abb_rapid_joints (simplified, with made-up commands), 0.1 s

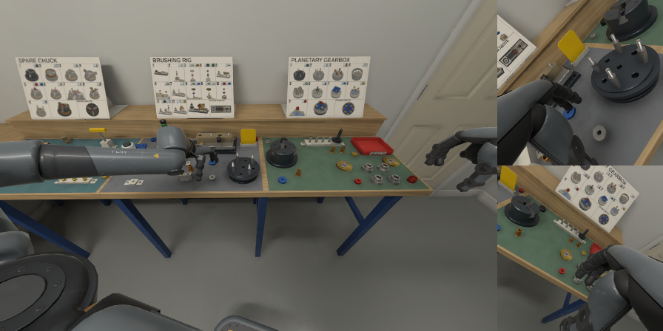R joints 84 117 -68 130 99 -59 28, 500 -340 1144, 0 0 -100, 99 17 0, 62, tips 17 7 124, 27 86 125, 6 86 125, -13 40 67. L joints 67 97 -86 124 54 -39 59, 563 312 940, 1 0 -100, -100 9 -1, 96, tips 16 12 122, 29 -106 123, 6 -107 124, -13 -41 66. Torso joints 637. Base. Head 15 42. Camera 131 22 1399, 72 19 -67, 26 -97 0
T_ROB_R: MoveAbsJ [83.5,116.9,-67.8,130.3,99.4,-58.5,28.2], v10, fine, tool0;
T_ROB_R: g_MoveTo 62.4;
T_ROB_R: Set_thumb [17.0,7.3,123.8];
T_ROB_R: Set_index [27.1,86.1,125.1];
T_ROB_R: Set_middle [5.6,86.1,125.2];
T_ROB_R: Set_ring [-13.1,40.1,66.8];
T_ROB_L: MoveAbsJ [67.0,96.7,-86.1,124.2,53.7,-39.1,59.3], v10, fine, tool0;
T_ROB_L: g_MoveTo 96.0;
T_ROB_L: Set_thumb [16.4,12.5,122.0];
T_ROB_L: Set_index [29.1,-106.0,123.2];
T_ROB_L: Set_middle [5.6,-106.6,124.4];
T_ROB_L: Set_ring [-13.2,-40.7,66.3];
Set_torso [637.3];
Set_base [0.0,0.0,0.0];
Set_head [15.0,42.0];

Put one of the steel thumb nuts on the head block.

T_ROB_R: g_MoveTo 62.5;
T_ROB_R: Set_thumb [16.9,7.4,123.8];
T_ROB_R: Set_index [27.2,86.5,125.0];
T_ROB_R: Set_middle [5.6,86.3,125.2];
T_ROB_R: Set_ring [-13.1,40.1,66.9];
T_ROB_L: MoveAbsJ [66.8,97.0,-86.0,124.8,53.1,-39.3,59.9], v30, fine, tool0;
T_ROB_L: g_MoveTo 86.6;
T_ROB_L: Set_thumb [16.4,4.5,123.0];
T_ROB_L: Set_index [28.1,-93.0,124.2];
T_ROB_L: Set_middle [5.6,-95.6,124.4];
T_ROB_L: Set_ring [-13.3,-40.6,65.7];
